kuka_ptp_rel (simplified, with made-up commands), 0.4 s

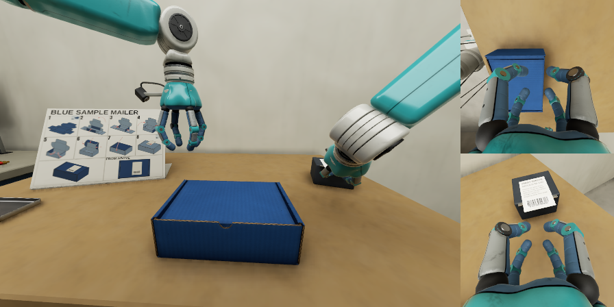R joints 106 47 -126 112 38 -76 -80, 562 -294 102, 73 -42 -53, -67 -33 -66, 33, tips 0 -23 123, 23 0 123, 0 23 123, -23 0 123. L joints 103 38 -88 79 107 -83 -80, 519 107 179, 0 1 -100, 75 66 1, 43, tips 0 28 123, 28 0 123, 0 -28 123, -28 0 123. Torso joints 403. Base. Head 0 14. Camera 171 0 245, 97 0 -25, 0 -100 0

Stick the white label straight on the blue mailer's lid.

R: PTP_REL {A1 -6.39, A2 6.90, A3 0.60, A4 -2.58, A5 -13.93, A6 7.85, A7 -11.14}
R: GRIP(33.0)
L: PTP_REL {A1 -0.11, A2 0.13, A3 0.00, A4 0.05, A5 -0.02, A6 0.08, A7 -0.10}
L: GRIP(43.0)
